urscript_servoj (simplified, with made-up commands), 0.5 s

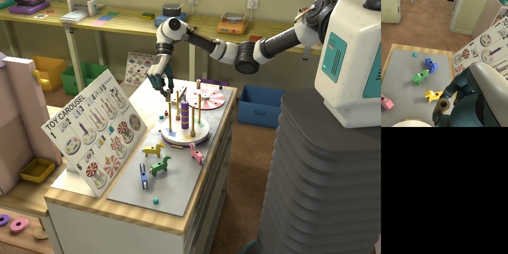R joints 32 38 84 77 -100 -28, 485 -339 1036, -25 27 -93, 71 70 1, 7, tips 15 31 124, 15 62 125, 7 44 70, -9 41 62, -21 39 56. Torso joints 449. Base. Camera 539 750 1652, -10 -81 -58, -99 13 0
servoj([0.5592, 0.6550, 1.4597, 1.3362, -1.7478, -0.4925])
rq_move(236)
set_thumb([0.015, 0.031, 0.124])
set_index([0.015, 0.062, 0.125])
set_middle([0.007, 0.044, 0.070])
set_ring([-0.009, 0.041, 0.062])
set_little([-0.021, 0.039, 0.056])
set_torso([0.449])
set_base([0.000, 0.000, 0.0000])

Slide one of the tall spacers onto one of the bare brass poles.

servoj([0.5658, 0.6804, 1.3933, 1.3560, -1.7528, -0.5659])
rq_move(255)
set_thumb([0.016, 0.035, 0.124])
set_index([0.016, 0.058, 0.125])
set_middle([0.006, 0.044, 0.070])
set_ring([-0.010, 0.041, 0.062])
set_base([0.000, 0.000, 0.0001])
